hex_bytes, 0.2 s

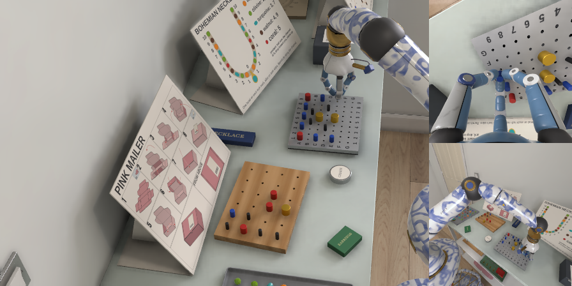R 250 1148 1438, 0 100 1, -90 1 -45, 8, tips 0 -12 146, 10 5 146, -11 6 146. Camera 2017, -7 67 74, 100 10 0

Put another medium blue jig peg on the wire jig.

80680182E800800800FFF800800800800800800800800800
